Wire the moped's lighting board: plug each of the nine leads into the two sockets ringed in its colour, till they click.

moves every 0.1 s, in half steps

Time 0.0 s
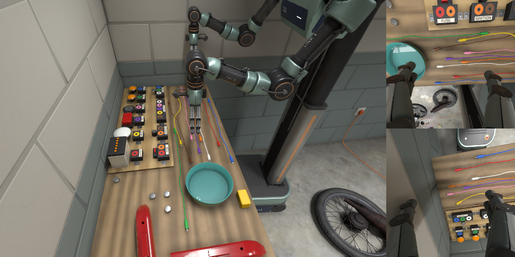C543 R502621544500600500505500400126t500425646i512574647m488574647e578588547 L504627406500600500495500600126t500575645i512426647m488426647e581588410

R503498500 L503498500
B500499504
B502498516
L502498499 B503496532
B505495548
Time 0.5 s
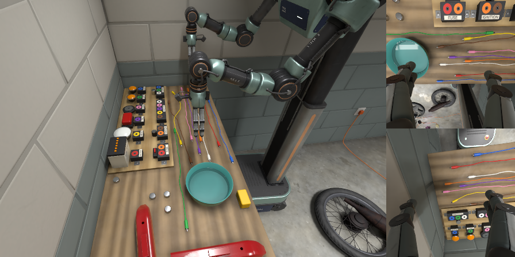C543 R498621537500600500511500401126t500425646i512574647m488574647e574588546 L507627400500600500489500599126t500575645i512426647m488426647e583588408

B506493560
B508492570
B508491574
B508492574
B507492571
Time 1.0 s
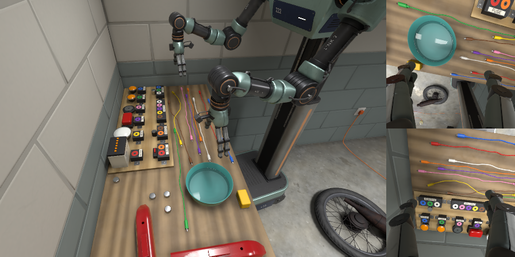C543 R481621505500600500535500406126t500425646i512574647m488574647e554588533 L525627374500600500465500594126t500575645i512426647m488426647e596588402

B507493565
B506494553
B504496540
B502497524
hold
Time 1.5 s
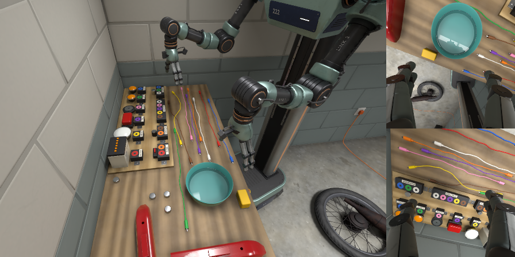C543 R476621484500600500549500413126t500425646i512574647m488574647e542588521 L539627361500600500451500587126t500575645i512426647m488426647e606588400

hold
hold
hold
hold
hold
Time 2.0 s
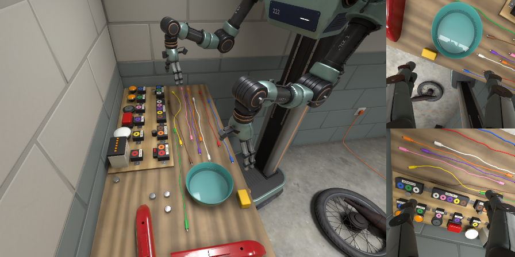C543 R476621485500600500549500413126t500425646i512574647m488574647e542588521 L539627362500600500451500587126t500575645i512426647m488426647e606588400

hold
hold
hold
hold
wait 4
R507496502498500501500t500502500i500498500m500498500 L497488503501504504500
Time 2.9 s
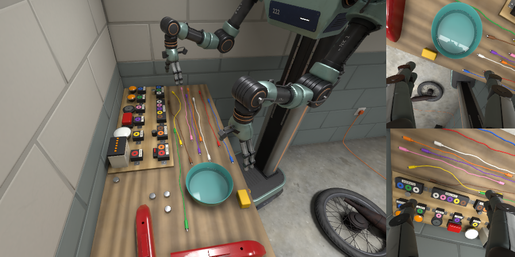C543 R476621485500600500549500413126t500425646i512574647m488574647e542588521 L538627362500600500451500587126t500575645i512426647m488426647e606588400

R512492505498500504500t500511500i500489500m500489500 L488476505501508510500
R523492512500502506500t500512500i500488500m500488500 L482464507500512516500
R534494516498508507500t500511500i500489500m500489500 L478452511501514520500
R547500521498526507500t500508499i500490499m500490499 L472434513499520527500
R555504524500544506500t500506500i500489500m500489500 L466416519499528533500
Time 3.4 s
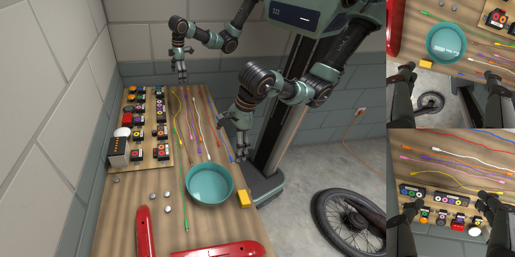C543 R483620488495600499537501407100t500440646i512557647m488557647e548590527 L532615364482598501465492593126t500575645i512426647m488426647e606588399

R560510528500560503500t500505500i500489500m500489500 L464400525497534539500
R557512527500566503500t500506500i500488500m500488500 L469394532495536541500
R557514527501572502500t500507500i500489496m500489496 L476390536494538542500
R559516526501574502500t500508500i500489492m500489492 L481388540491540542500
R559516526500576503500t500508500i500487485m500487485 L491390545490540540500
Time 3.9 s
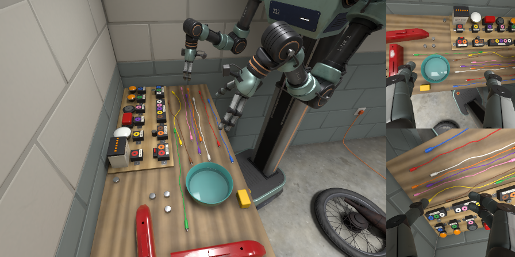C543 R498624495493600504477502403073t500449646i512539642m488539642e562594534 L524587373450586507501492600126t500575645i512426647m488426647e606588398

R559518526497576505500t500509497i500488487m500488487 L497390549487540540500
R558518525497576505500t500509493i500489491m500489491 L507396552486538539500
R556518526497574505500t500509490i500490497m500490497 L514404554483536535500
R556518526497574505500t500511487i500489499m500489499 L517416551485532531500
R556520526497574505500t500511490i500489500m500489500 L518428545486530527500
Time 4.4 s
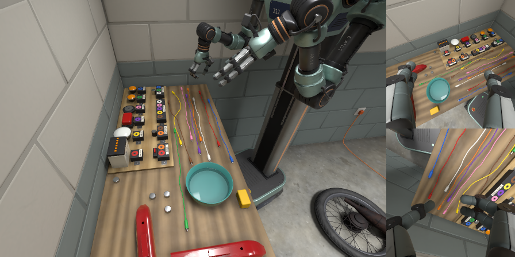C543 R512629501491599506422497438040t500465634i512522631m488522631e578594542 L525562387429569516532511594126t500575645i512426647m488426647e607588397

R553520526497570505500t500509493i500495500m500495500 L517444535488524523500
R549518521497562505500t500507497i500495500m500495500 L516458528490518516500
R549518521497554503500t500506499 L512470521493512511500
R548518522498542501500t500505500 L507480515496508508500
R541518520498528501500t500507500 L504492507
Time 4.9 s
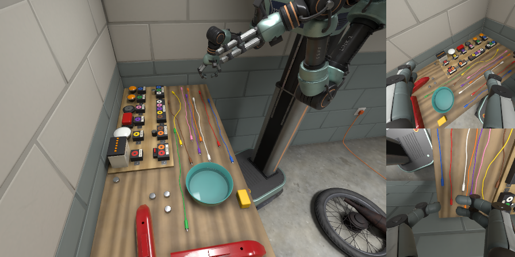C543 R525634507491599508402493481024t500475629i512516631m488516631e592591547 L528553392424561521542522588126t500575645i512426647m488426647e607587395

R534514516500514500500t500506500
R525510511t500506500
R514506507t500501500i500499500m500499500
Rt500503498i500497498m500497498
R504500502t500501500i500499500m500499500
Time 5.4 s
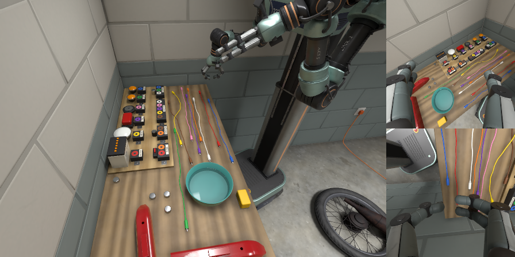C543 R529637509492599509401493484016t500481629i512515630m488515630e598589550 L528553392424561521542522588126t500575645i512426647m488426647e607587395

Rt500502500i500501500m500501500
Rt500501501
R501498502
hold
L504496502
hold
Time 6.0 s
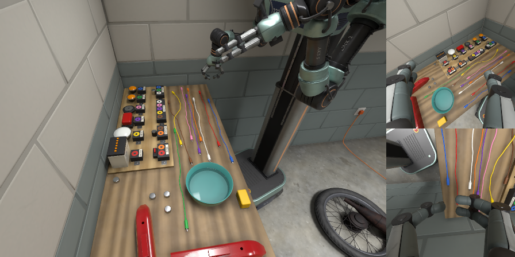C543 R529637509492599509401493484016t500483629i512516630m488516630e598589550 L528553393424561521542522588126t500575645i512426647m488426647e607587395

L504496502
hold
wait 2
R503502500 L503502500
R503512500e498512501 L503512500e499512498
R503526500e498528501 L503526500e499528498
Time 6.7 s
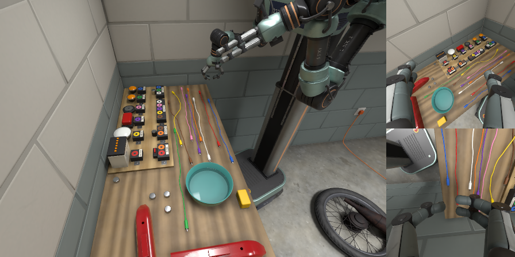C543 R529638509492599509401493484016t500483629i512516630m488516630e598590550 L528554393424561521542522588126t500575645i512426647m488426647e608588395

R501538502e498542501 L503538500e499540498
R500548500e500544500 L501548502e504546502
R500552500e502544499 L501552502e507548505
R503548500e502542499 L501546502e503546503
R503544500e500542500 L503542500e501544502
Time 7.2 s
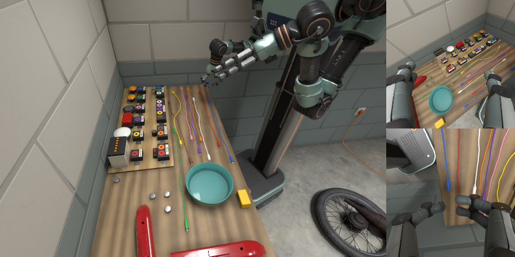C543 R529650509492599509401493484016t500483629i512516630m488516630e598601550 L528567393424561521542522588126t500575645i512426647m488426647e609600396

R503542500e500542500 L503542500e500544500
R501540502e498544501 L503542500e500542500
R501540502e498544501 L503540500e497542500
R501542502e498544501 L503540500e497542500
R503540500e500544500 L503538503e497542500
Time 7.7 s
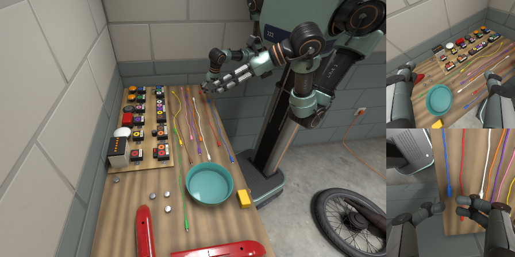C543 R529661509492599509401493484016t500483629i512516630m488516630e598612550 L528578392424561521542522588126t500575645i512426647m488426647e609611396

R503540500e500544500 L503540503e497542500
R503540500e497546500 L503540500e496542498
R500532500e494546502 L503532500e491538492
R500518500e494530502 L503516500e489524493
hold
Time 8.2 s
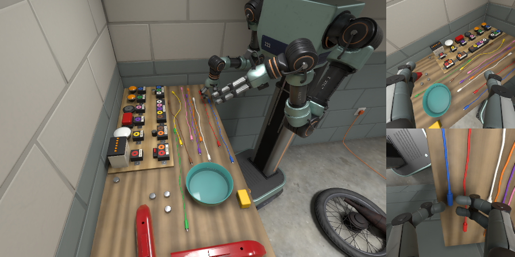C543 R529670509492599509401493484016t500483629i512516630m488516630e598623550 L528587393424561521542522588126t500575645i512426647m488426647e607621395

hold
L503500500
hold
hold
R500508497
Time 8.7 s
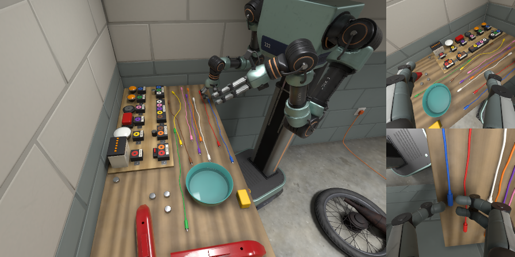C543 R529670509492599509401493484016t500483629i512516630m488516630e598623550 L528587392424561521542522588126t500575645i512426647m488426647e607621395

R502520496
R503526495
R503528497
R502522499
R501518502
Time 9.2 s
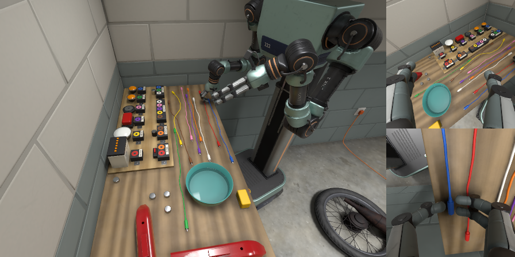C543 R529676508492599509401493484016t500483629i512516630m488516630e600623547 L528587392424561521542522588126t500575645i512426647m488426647e607621395

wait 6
R503498500
hold
hold
hold
R501502502
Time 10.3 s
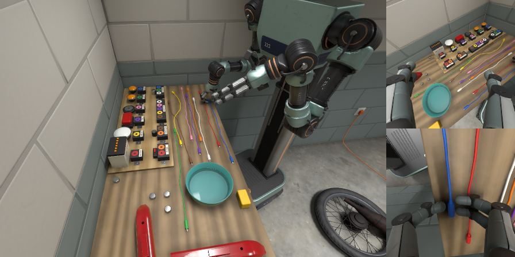C543 R529677508492599509401493484016t500483629i512516630m488516630e601623547 L528587392424561521542522588126t500575645i512426647m488426647e607621395

R501504502
hold
hold
R502502499
R500504500
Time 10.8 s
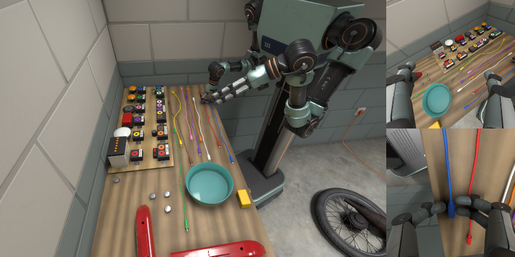C543 R529678508492599509401493484015t500483629i512516630m488516630e601623546 L528587392424561521542522588126t500575645i512426647m488426647e607621395

hold
R501504502
Rt500499502
Ri500500501
hold
R501502502
R500500503500498500500t500503501i500496500m500496500
Rt500504501i500495500m500495500
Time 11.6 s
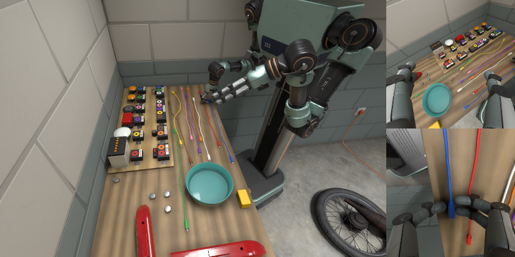C543 R529678508492599508402494483013t500484629i512514630m488515630e600623547 L528587392424561521542522588126t500575645i512426647m488426647e607621395

hold
Rt500504500i500495500m500495500
Rt500498500i500495500m500501500
Ri500498500m500501500
Rt500504498i500496498m500495498
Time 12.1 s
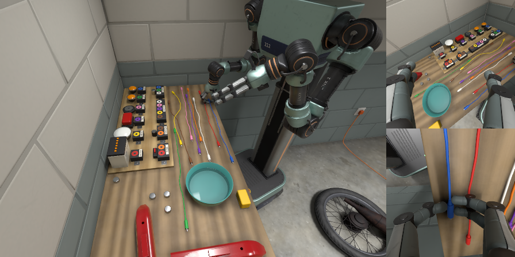C543 R529678508492599508402493483008t500485629i512509630m488513631e600623547 L528587392424561521542522588126t500575645i512426647m488426647e607621395

Rt500510495i500493496m500490496
R503500500t500514492i500490494m500487493
Rt500513492
Rm500489494
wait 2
R498484501497500503500t500513492i500490494
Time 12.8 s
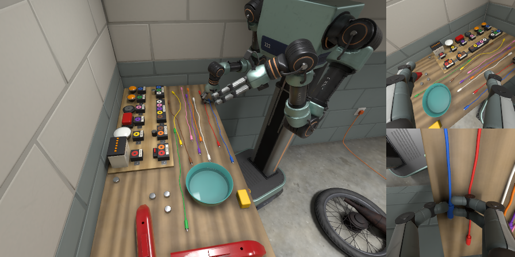C543 R529678508492599509402493483004t500488628i512509630m488510630e600623547 L528587392424561521542522588126t500575645i512426647m488426647e607621395

R493464504497500505500
R471442509497500518500
R445428513496508535500
R419424519493530556500
R408432512483546570500
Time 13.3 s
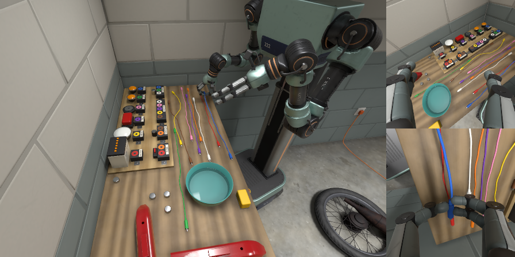C543 R518664511469595507405469492004t500489628i512509630m488510630e597620556 L528587392424561521542522588126t500575645i512426647m488426647e607621395

R435474458462522554500
R467516399440484535500
R493530377434466524500
R501516387431470524500
R503498411430482525500
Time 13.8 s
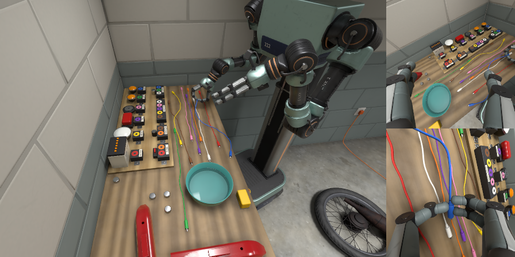C543 R508663489443574464419443512004t500489628i512509630m488510630e605617557 L528587392424561521542522588126t500575645i512426647m488426647e607621395

R501484439434494527500
R494476474441506526500
R489472499448516526500
R485474529455526525500
R480476554460536526500
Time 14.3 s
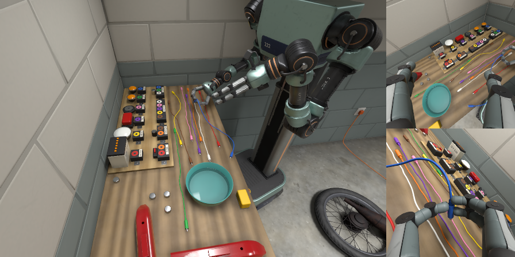C543 R505657482426533442436439547004t500489628i512509630m488510630e611614559 L528587392424561521542522588126t500575645i512426647m488426647e607621395

R479480578464542525500
R481484595467548523500
R483490609471552519500
R483496616472556516500
R460492602457554511500
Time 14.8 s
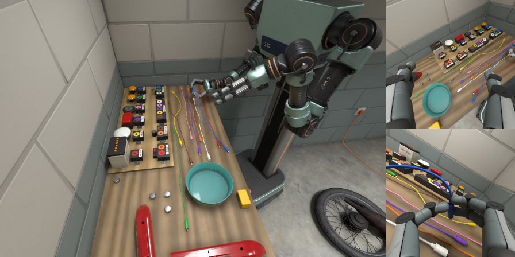C543 R499653508404505473474449582004t500489628i512509630m488510630e614611561 L528587392424561521542522588126t500575645i512426647m488426647e607621395

R418482570429548506500
R381472539416538503500
R360474527419532501500
R352480523443526501500
R352486523477518504500
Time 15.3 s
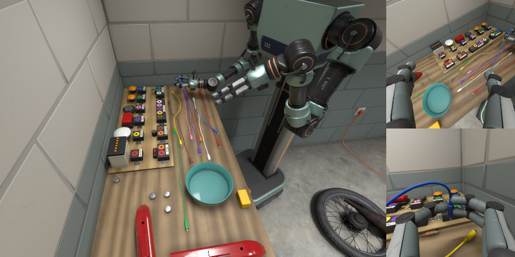C543 R470649521400496507506506600004t500489628i512509630m488510630e592622555 L528587392424561521542522588126t500575645i512426647m488426647e607621395

R348492524503510503500
R350502525514504498500
R352508523516496491500
R362516520515490484500
R385518516510488481500
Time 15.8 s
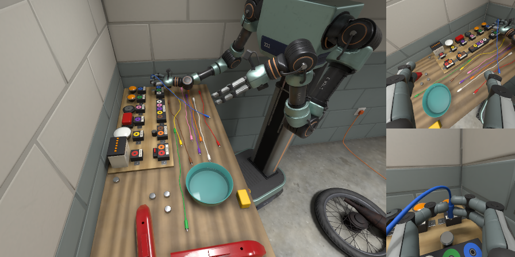C543 R433651528400499508508498600004t500489628i512509630m488510630e561623550 L528587393424561521542522588126t500575645i512426647m488426647e607621395

R407516511506488482500
R437514506503492485500
R457508502501496489500
R479504500499498493500
hold
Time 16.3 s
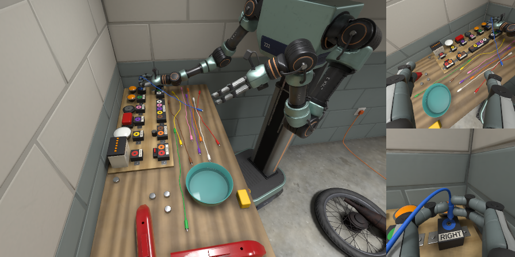C543 R416655530401510502502495600004t500489628i512509630m488510630e547620546 L528587393424561521542522588126t500575645i512426647m488426647e607621395

hold
hold
R502498499 L503498500
hold
Rt500515490i500488493m500486492
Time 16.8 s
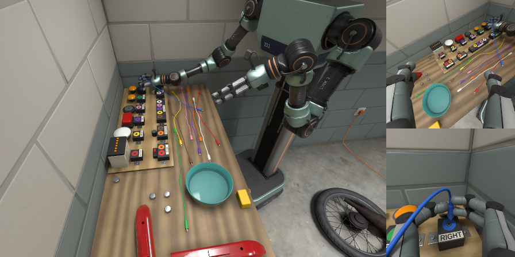C543 R416655530401511502502495600004t500489628i512509630m488510630e546619546 L528587393424561521542522588126t500575645i512426647m488426647e607621395

R500502497t500519486i500484490m500482489
R500508494497500500500t500520485i500483489
R500512494496500501500m500481488
R502512496
R502512499t500520484
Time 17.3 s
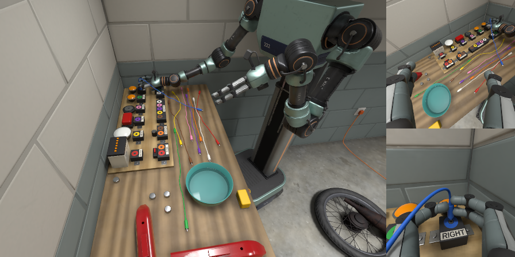C543 R416658529401510502502497600003t500489629i512508629m488510630e545620544 L528587393424561521542522588126t500575645i512426647m488426647e607621395

R502510499
R503512500
R503514500499500498500
R506518500500500497500
R506522500
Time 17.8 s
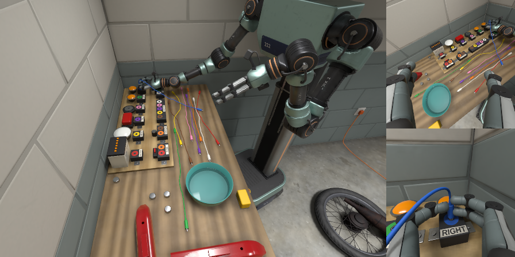C543 R416660529401510502502497600003t500489629i512508629m488510630e544620542 L529587393424561521542522588126t500575645i512426647m488426647e607621395

R508526501499500496500
R510530502499500493500
R513536502
R511534504499500493500
hold
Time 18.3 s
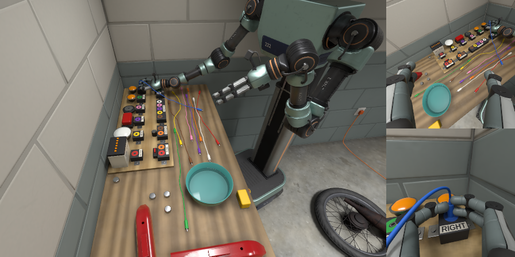C543 R416662529401511502502497600003t500489629i512508629m488510631e543619541 L529587392423561521542522588126t500575645i512426647m488426647e607621395

hold
hold
hold
hold
R508524501500500497500
